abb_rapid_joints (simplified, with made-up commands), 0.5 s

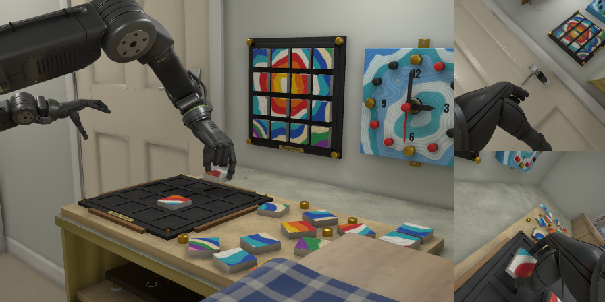R joints 112 5 -136 70 99 -80 127, 608 -129 75, -2 3 -100, 32 -95 -3, 29, tips 13 11 104, 13 69 106, 5 37 53, -9 36 47, -18 35 43. L joints -21 53 22 129 21 -32 37, 500 380 129, 71 0 -71, -71 0 -71, 81, tips 13 10 103, 18 -89 104, 3 -90 105, -11 -90 102, -24 -88 86. Torso joints 629. Base. Camera 68 -1014 344, 52 83 -21, 84 -54 -1
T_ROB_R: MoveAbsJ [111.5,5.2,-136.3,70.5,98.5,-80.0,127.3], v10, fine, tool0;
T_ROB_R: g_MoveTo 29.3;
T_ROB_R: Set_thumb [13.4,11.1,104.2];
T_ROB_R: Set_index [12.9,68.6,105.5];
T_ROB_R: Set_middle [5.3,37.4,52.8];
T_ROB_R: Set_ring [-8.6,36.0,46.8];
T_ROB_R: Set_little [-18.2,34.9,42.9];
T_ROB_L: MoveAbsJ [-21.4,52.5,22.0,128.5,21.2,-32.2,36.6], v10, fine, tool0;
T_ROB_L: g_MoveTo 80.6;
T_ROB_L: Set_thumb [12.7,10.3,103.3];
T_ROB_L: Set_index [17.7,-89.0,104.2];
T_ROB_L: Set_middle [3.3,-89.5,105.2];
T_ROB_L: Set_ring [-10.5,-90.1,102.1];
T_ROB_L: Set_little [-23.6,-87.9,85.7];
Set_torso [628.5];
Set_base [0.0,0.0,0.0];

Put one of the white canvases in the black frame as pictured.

T_ROB_R: MoveAbsJ [109.9,1.2,-139.3,66.4,101.6,-80.7,130.6], v40, fine, tool0;
T_ROB_R: g_MoveTo 14.6;
T_ROB_R: Set_thumb [13.4,23.1,103.2];
T_ROB_R: Set_index [13.9,55.6,104.3];
T_ROB_R: Set_middle [5.3,36.9,53.5];
T_ROB_R: Set_ring [-8.9,35.4,47.3];
T_ROB_R: Set_little [-17.9,34.9,42.9];
T_ROB_L: MoveAbsJ [-21.4,52.6,22.0,128.5,21.2,-32.2,36.6], v10, fine, tool0;
